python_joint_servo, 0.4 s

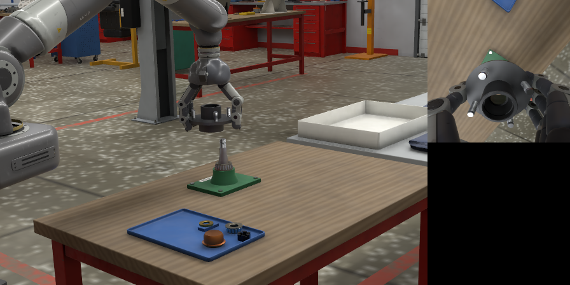R joints 12 57 13 59 -34 78 -128, 772 -71 191, -1 0 -100, -28 96 1, 111, tips 0 -71 176, 30 56 178, 0 64 178, -30 55 178. Torso joints 882. Base. Camera -849 -1024 599, 84 49 -24, 50 -87 -4
arm.servo_j([0.210, 0.994, 0.221, 1.023, -0.585, 1.364, -2.240])
arm.gripper.move(0.111)
arm.move_thumb(0.000, -0.071, 0.176)
arm.move_index(0.030, 0.056, 0.178)
arm.move_middle(0.000, 0.064, 0.178)
arm.move_ring(-0.030, 0.055, 0.178)
torso.move(0.882)
base.move(0.000, 0.000, 0.000)

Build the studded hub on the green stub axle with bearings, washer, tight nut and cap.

arm.servo_j([0.196, 1.109, 0.206, 0.822, -0.614, 1.449, -2.302])
arm.gripper.move(0.096)
arm.move_thumb(0.000, -0.036, 0.175)
arm.move_index(0.030, 0.041, 0.177)
arm.move_middle(0.000, 0.037, 0.177)
arm.move_ring(-0.030, 0.042, 0.178)
